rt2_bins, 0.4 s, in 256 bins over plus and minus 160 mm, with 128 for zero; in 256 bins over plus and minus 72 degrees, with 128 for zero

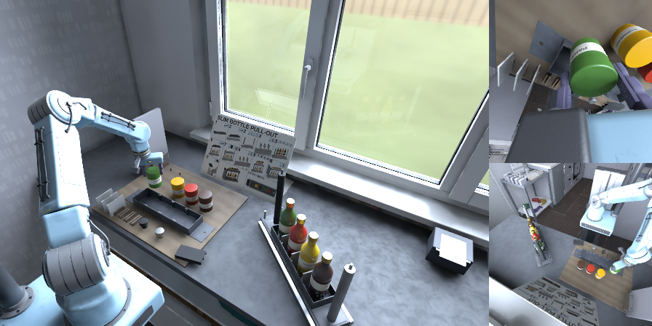R 509 314 138, -1 0 -100, 71 -70 0, 55. Base. Camera -80 -539 886, 69 43 -58, 54 -84 1

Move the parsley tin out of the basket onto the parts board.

0 166 127 93 128 128 128 75 128 128 128
